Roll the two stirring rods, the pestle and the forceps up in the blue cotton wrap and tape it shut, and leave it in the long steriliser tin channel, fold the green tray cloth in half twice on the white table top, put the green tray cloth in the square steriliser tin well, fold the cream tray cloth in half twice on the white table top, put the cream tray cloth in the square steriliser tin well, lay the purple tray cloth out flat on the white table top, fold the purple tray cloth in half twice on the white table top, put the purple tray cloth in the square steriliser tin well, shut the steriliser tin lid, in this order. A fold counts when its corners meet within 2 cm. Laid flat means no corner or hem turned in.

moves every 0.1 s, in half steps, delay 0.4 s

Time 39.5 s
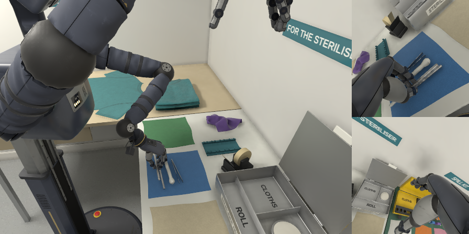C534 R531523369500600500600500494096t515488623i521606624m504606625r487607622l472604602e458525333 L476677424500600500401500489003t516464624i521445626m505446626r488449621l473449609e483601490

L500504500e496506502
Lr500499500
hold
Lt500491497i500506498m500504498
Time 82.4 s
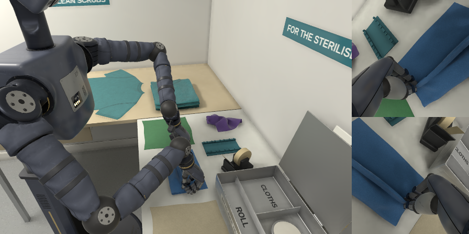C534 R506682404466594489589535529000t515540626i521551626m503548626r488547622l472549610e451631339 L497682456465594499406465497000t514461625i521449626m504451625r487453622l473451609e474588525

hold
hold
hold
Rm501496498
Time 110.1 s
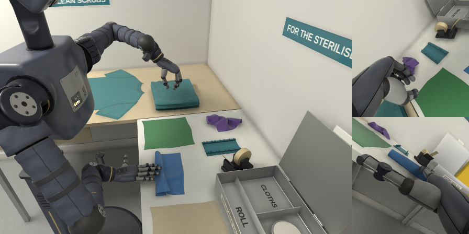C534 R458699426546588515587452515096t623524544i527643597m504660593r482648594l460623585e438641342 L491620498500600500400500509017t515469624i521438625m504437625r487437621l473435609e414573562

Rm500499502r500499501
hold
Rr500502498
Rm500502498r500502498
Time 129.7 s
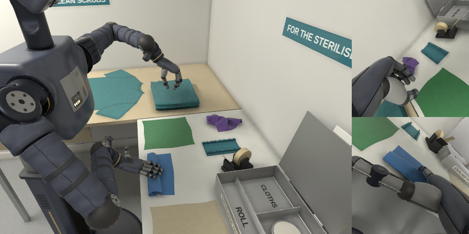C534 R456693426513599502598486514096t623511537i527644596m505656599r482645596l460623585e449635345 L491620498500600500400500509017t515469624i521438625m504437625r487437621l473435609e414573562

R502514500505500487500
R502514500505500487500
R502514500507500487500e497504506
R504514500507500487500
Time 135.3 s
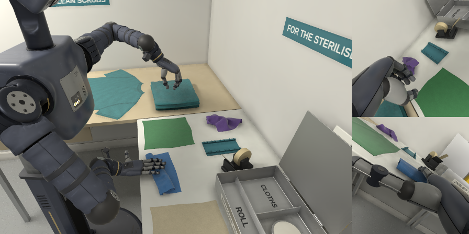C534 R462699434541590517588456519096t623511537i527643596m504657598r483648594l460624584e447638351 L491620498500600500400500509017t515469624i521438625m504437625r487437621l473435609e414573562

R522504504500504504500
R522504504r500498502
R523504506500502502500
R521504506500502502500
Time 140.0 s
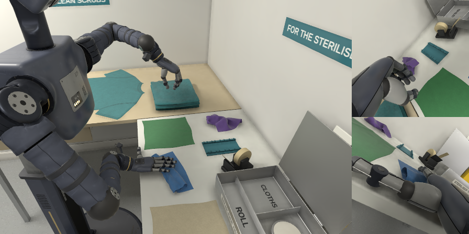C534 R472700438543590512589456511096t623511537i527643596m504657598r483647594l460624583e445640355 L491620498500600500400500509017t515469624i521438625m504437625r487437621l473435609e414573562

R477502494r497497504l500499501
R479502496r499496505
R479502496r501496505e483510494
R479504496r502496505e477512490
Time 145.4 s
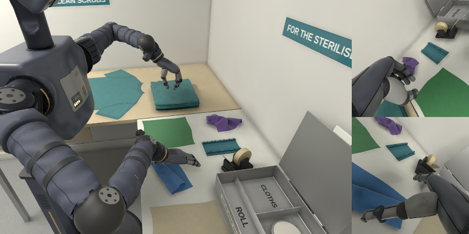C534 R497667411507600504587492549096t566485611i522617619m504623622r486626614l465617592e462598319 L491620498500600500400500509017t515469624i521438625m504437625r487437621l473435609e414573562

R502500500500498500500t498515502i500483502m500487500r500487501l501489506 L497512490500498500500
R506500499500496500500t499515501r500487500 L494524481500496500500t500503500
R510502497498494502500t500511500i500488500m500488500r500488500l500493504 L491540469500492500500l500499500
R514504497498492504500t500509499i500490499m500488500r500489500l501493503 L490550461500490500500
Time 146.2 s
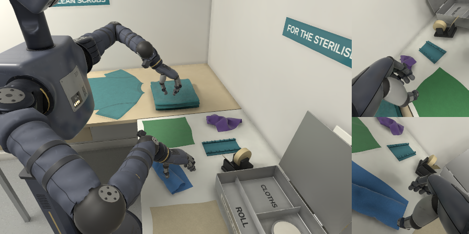C534 R498667411505600504585494553070t515504625i521587626m504592625r487592621l472596607e462596319 L489627493500600500400500505024t515472624i521434625m504434625r487433621l473431609e419572562

Rt500509500i500494500m500488500r500488500l500490499
Rt500509500i500495500m500495500r500495500l500490500 L500500500
Rt500503500m500496500r500496500l500496500
Rt500504500r500498500l500496500
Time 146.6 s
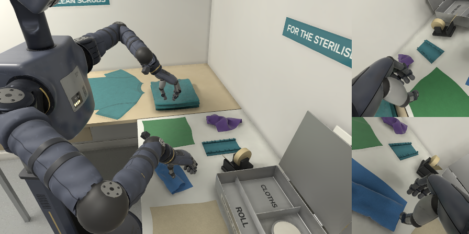C534 R501668410503600502583496556042t515517625i521573625m504576625r487577622l473580610e463594320 L489630490500600500400500503024t515472624i521434625m504434625r487433621l473431609e424572561

R500500500t500503499i500497499m500497499r500497500l500497500 L500502500
R504500502500502502500t500502500i500499500m500499500 L502512496500498500500
R510500501t500506498i500496499m500498499 L505526489500496500500
R518502502498502502500t500502500i499500500m499500500e511490511 L510544483500496500500
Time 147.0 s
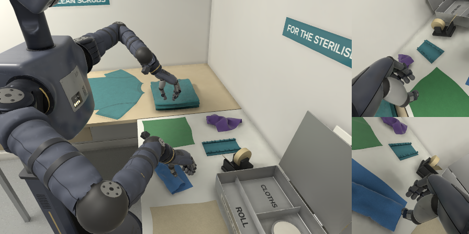C534 R501668410504600502583496556027t515525625i521566625m504568625r487569622l472571609e463594320 L489630490500600500400500503024t515472624i521434625m504434625r487433621l473431609e424572561

R522504504498504504500t500506499i500497500m500498500e514490515 L514558476500494500500
R525504505498504504500t501509498i500496499m500498500e514492517 L511566469500494500500
R522506504498504502500t500497501i500502501m500500501 L506566463500494500500
R518508502m500501500 L498560460500492500500
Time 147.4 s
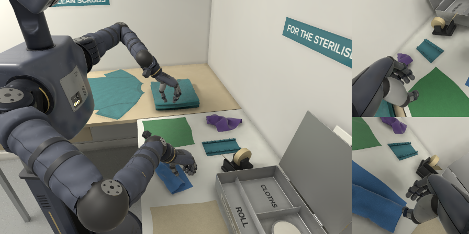C534 R502668410503600502583497555020t515530624i521563625m504566625r487566622l472568609e464594321 L490634489500600500400500501024t515472624i521434625m504434625r487433621l473431609e426573560

R512510503i500504501 L492552457500492500500e567524465
R508512501 L487546455500494500500
R506512501 L487542455500494498500
R506512501 L485542455500492500500
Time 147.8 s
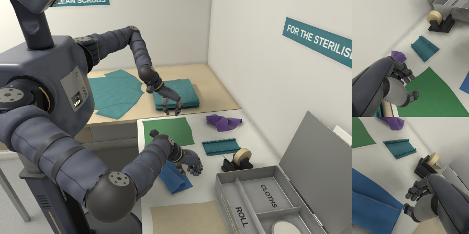C534 R507669411500600501585500553015t516533623i521563625m504565625r487566622l472568609e467592324 L492649482500600500400500496024t515472624i521434625m504434625r487433621l473431609e440576555

R506512503 L483540453500494500500
R506512503 L485540453500494500500
R504512502 L485540455500494500500e543538449
R504512502 L485538455500494500500e539538448
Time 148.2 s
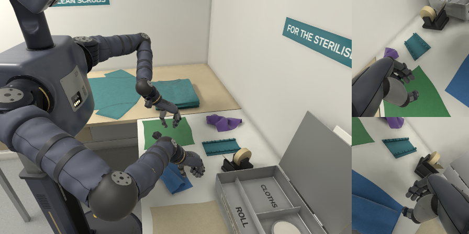C534 R509672412500600501585499553022t515528625i521565626m504566625r487566622l472568609e467594326 L489659472500600500400500491024t515472624i521434625m504434625r487433621l473431609e453583547

R506510501 L484536457500494500500e531540451
R504508502 L489530467500494500500
R502506502 L492520479
L495510488
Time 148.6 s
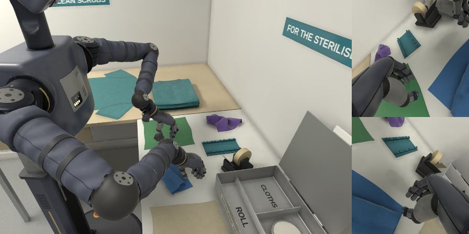C534 R511674412500600501585499553022t515528625i521565626m504566625r487566622l472568609e468595327 L486668462500600500401500486024t515472624i521434625m504434625r487433621l473431609e464592536

hold
hold
hold
R500510500 L500508500
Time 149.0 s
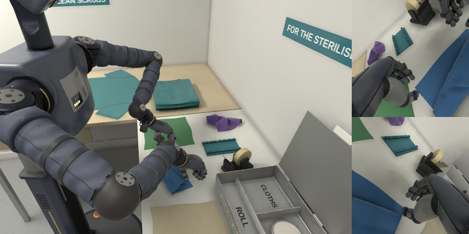C534 R512676413500600501585499553022t515528625i521565626m504566625r487566622l472568609e468596328 L483674455500600500402500483024t515472624i521434625m504434625r487433621l473431609e468600527

R500518500498500502500 L500514500
R500522500 L500518502
R498522500 L500518502
R498524498 L498520500
R496520496 L498520500
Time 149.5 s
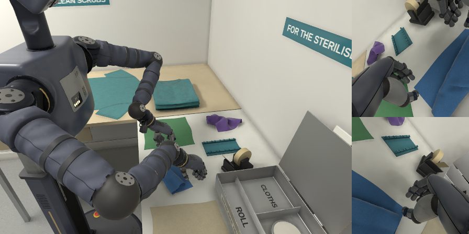C534 R512677413500600501585499553022t515528625i521565626m504566625r487566622l472568609e468597328 L483674455500600500401500483024t515472624i521434625m504434625r487433621l473431609e469600527

R491512495 L500514500
R489506491 L500510500
R487502491e495498492 L500508500
R485500491e497494492 L498508500
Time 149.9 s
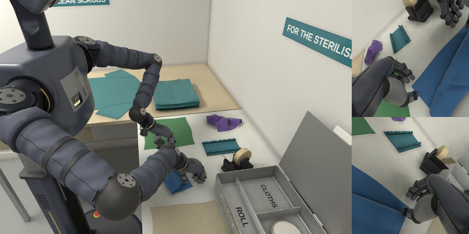C534 R511682413499600500585501553022t515528625i521565626m504566625r487566622l472568609e468600330 L483679455500600500402500483024t515472624i521434625m504434625r487433621l473431609e468603526

R487500491e495500490 L498508498
R487500493e493504491 L500508498
R491500495e495502494 L500508500
R496504496 L500508500
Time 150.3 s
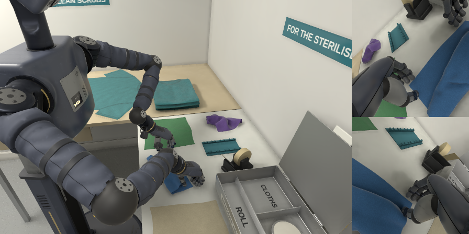C534 R509684411499600500585501553022t515528625i521565626m504566625r487566622l472568609e466601328 L483681455500600500401500483024t515472624i521434625m504434625r487433621l473431609e467604526

L500508500
R500502500 L500508500
R500502500
L500502502
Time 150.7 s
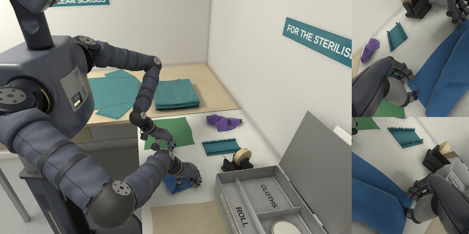C534 R507684410499600500585500553022t515528625i521565626m504566625r487566622l472568609e465601326 L483683455500600500401500483024t515472624i521434625m504434625r487433621l473431609e467605525

hold
Rt499500500
hold
hold
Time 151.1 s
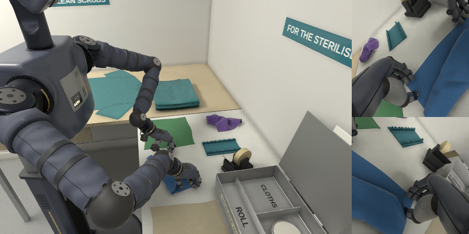C534 R506684409499600500585500553022t515528625i521565625m504566625r487566622l472568609e465601326 L483684455500600500401500483024t515472624i521434625m504434625r487433621l473431609e467606525

hold
hold
hold
Ri501501500 Li500500501
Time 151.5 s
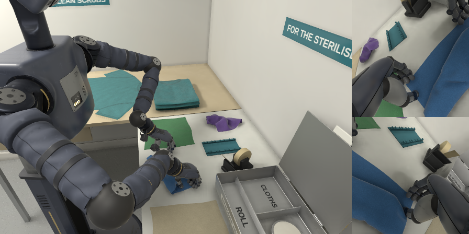C534 R506684409499600500585500553022t515528625i521565625m504566625r487566622l472568609e465601326 L483684455500600500401500483024t515473624i521434625m504434625r487433621l473431609e467606525

hold
Rt500500499
Li500499500
hold
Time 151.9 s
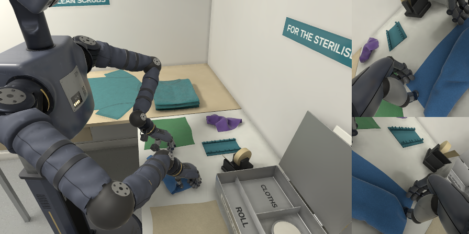C534 R506684409499600500585500553022t515528625i521565625m504566625r487566622l472568609e465601326 L483684455500600500401500483024t515473624i521434625m504434625r487433621l473431609e467606525

Rt500499500i499500500
Rt500500501r500496500l500496500 Li500498500
Rt501505500i499497500m500499500r500494500l500495500
Rt501510498i500495499m500498500
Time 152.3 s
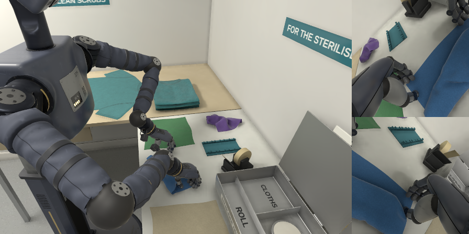C534 R506684409499600500585500553022t515529624i522565625m504566625r487566622l472568609e465601326 L483684455500600500401500483024t515473624i521435626m504434625r487433621l473431609e467606525

Ri500494499m500497500l500497500
Rt500504499i500497499r500497500l500497500
Rt500499500
Rt500497501i500501500
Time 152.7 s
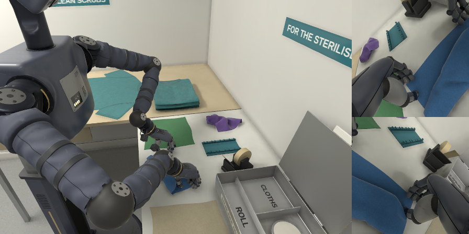C534 R506684409499600500585500553021t515529624i521565625m504565625r487563622l472565609e465601326 L483684455500600500401500483024t515473624i521434625m504434625r487433621l473431609e467606525

Rt500496501i500501501r500499500l500499500
R500502500500500498500t500501500i500499500m500499500 L500502500502500498500t500495500i500504500m500505500r500504500l500505500
R500502500502500496500t500504499i500498500 L500502500502500496500e505500493
R500500500504500496500i500498500m500498500r500499500l500499500 L498502500500500496500i500505500m500505500r500504500l500505500
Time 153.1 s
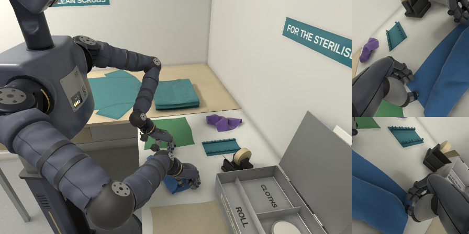C534 R506685409499600500585500553009t516537622i521560624m504562625r487559622l472561609e465601326 L483684455500600500401500483024t515473624i521434625m504434625r487433621l473431609e467606525

R500500500i500498500 Lt500495500i500505500m500505500r500505500l500505500
Rt500502500r500499500l500499500 Lt500495500i500505500m500505500l500505500
Rt500502500i500498500m500499500r500499500l500499500 Li500505500m500505500r500505500l500505500
Rt499496502i500500501m500498501r500496500l501496500 Lt500494500i500505500m500505500r500505500l500505500
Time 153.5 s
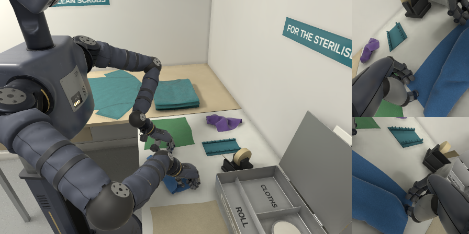C534 R506685409501600500585499553010t516536623i521559624m504562625r487558622l472560609e464602326 L483684455501600500401501483019t515471625i521436625m504437625r487436621l473435609e467606525

Rt499498502i500498501m500496501r500495500l501494500 L502504502t500494500i500505500m500505500r500505500l500505500
Rt499500502i500497501r500495500l500494500 Lt500494500i500505500m500505500r500505500l500505500
Ri500495500m500495500r500494500l500494500 Lt500493499i500506500m500505500r500505500l500506500
Rt500504501i500494500m500494500r500495500l500495500 Lt500492499i500506499m500505500r500505500l500506500
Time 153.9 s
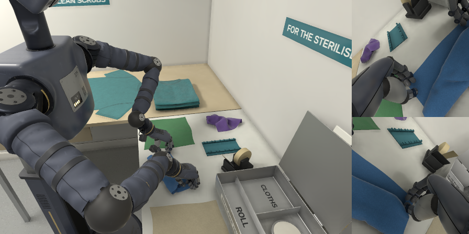C534 R506685409502600502585497553005t516539622i521557624m504560625r487557622l472559609e464603325 L483684455502600500401502483009t515466625i521442625m504443625r487441621l472440609e467606525

Rt500505500i500494499m500494500 Lt500492500i500506499m500505500r500505500
Rt500507500i500494499m500494500 Lr500504500
Rt500507499m500495499 Lt501495498i499503499m500502499
Ri500498499m500499499 Lt501489496i499506497m500503498
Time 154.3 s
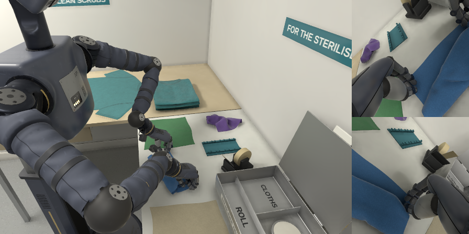C534 R506684409502600502585497553002t515538625i521555626m504556626r487551622l472552610e464603325 L483684455502600500401502483000t515461625i521448626m504449625r487447622l472447609e467606525

Rt501508497i500495498m500498499 Lt501485495i499508497m501504498
Rt501512496i499493498m500497499
R502500500t501511496 L502500500
hold
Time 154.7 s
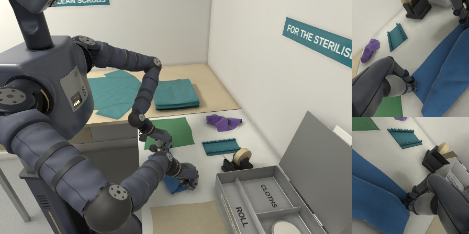C534 R506684409502600502585497553000t515540626i521551626m504549626r487547622l472549610e464603325 L483684455502600500401502483000t514459626i521450625m504452626r487452622l472451609e467605525

Lt502486496
hold
hold
hold
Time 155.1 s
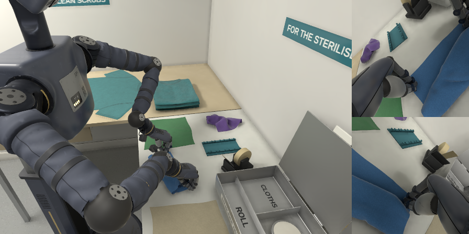C534 R506684409502600502585498553000t515542625i521551626m504548626r487547622l472549610e464603325 L483684455502600500401502483000t514459626i522451625m504453626r487453622l472451609e468606525

hold
hold
hold
hold
